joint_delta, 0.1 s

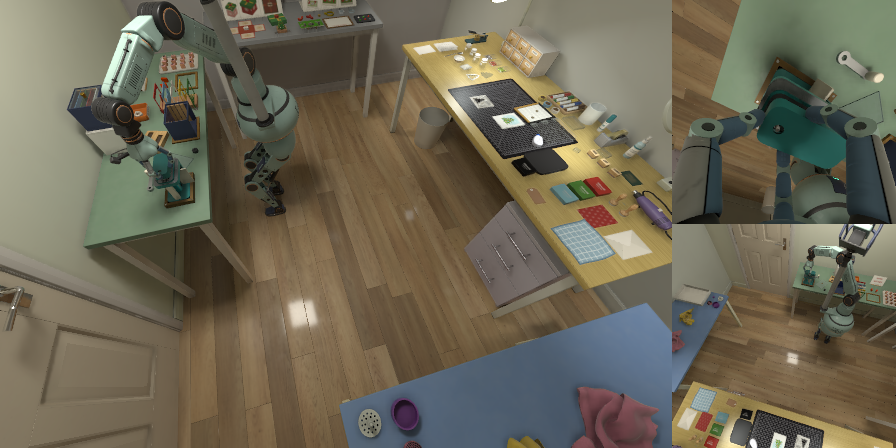R joints -61 35 73 -9 67 149, 281 514 987, 0 0 -100, 9 -100 0, 54, tips 0 -32 145, 33 17 146, -32 17 146. Torso joints 237. Base. Camera -240 1318 1760, -10 -50 -86, -98 18 1

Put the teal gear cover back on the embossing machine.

R501504504499491500485t500508498i482494495m518494494 B500500500
